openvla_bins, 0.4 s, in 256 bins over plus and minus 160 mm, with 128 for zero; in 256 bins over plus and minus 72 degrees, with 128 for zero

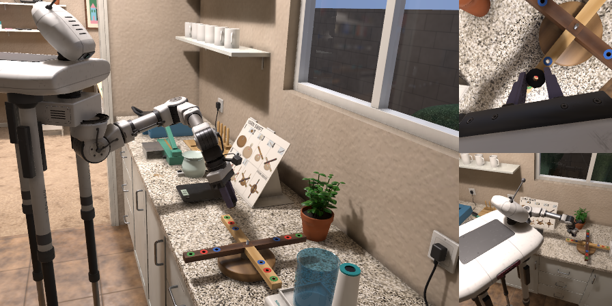R 7 159 1354, 36 91 18, -32 30 -90, 31. Base. Camera 1626, 4 -94 -33

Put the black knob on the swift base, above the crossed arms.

128 128 128 128 128 128 1 127 102 121
